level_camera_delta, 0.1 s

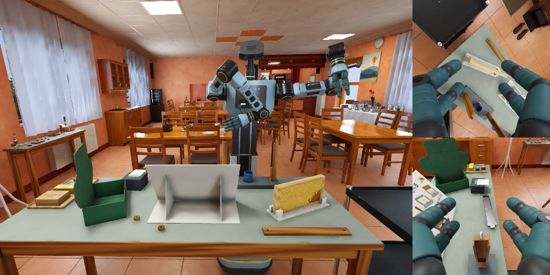R 111 217 1151, -94 34 3, 4 0 100, 66, tips 19 -41 131, 19 41 131, -19 40 131, -19 -40 131. L 654 26 987, -2 90 -44, -65 -35 -67, 51, tips 18 34 131, 19 -34 131, -19 -33 131, -19 34 131. Base. Camera 590, 0 24 97, 100 2 0

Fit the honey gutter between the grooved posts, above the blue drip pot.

R500500500500500500501t500500500i500500500m500500500r500500500 L500500500500500500499i500500500m500500500r500500500 B488476501
